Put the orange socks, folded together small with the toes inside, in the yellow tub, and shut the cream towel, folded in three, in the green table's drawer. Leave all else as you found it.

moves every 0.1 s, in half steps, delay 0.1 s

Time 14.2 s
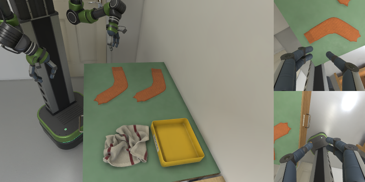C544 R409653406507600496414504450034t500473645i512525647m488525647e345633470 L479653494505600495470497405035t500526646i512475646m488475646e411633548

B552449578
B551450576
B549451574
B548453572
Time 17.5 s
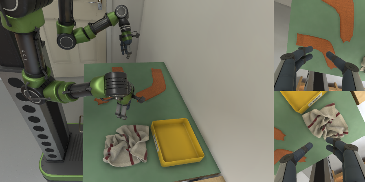C544 R504657369508600501467504406034t500473645i512525647m488525647e418636373 L500657481507600499539497408035t500526646i512475646m488475646e414636475

hold
R500502504t500499500i500501500m500501500 L502502502t500501500i500499500m500499500
R505512524500502500500t500495500i500505500m500505500 L519512513500502500500t500505500i500495500m500495500
R514524549500504502500 L543524526500504502500
R525540581500506504500 L572540543500506502500
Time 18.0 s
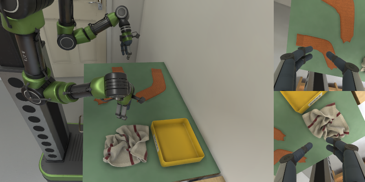C544 R505658370508600501467504406037t500472645i512526647m488526647e418637373 L501657482507600499539496408037t500528646i512474647m488474647e415637475

R536552604500506504500i500502500m500502500 L594552558500506502500i500498500m500498500
R541560620500506502500 L609560567502508502500
R543562628500508502500 L615562569502508504500
R542564632500508502500 L617564569502508504500
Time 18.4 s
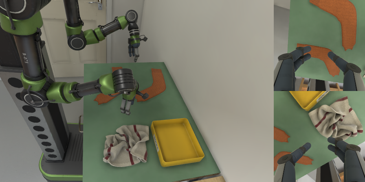C544 R510666385505600500463502407044t500469645i512530647m488530647e419637369 L515665490505600499536497407044t500531646i512470647m488470647e429638480

R543564632502508502500 L615562569502508502500
R542564632502508502500 L615564569502510502500
R543562630502508502500 L615562569502510502500
R541560626502508504500 L611560567502508502500
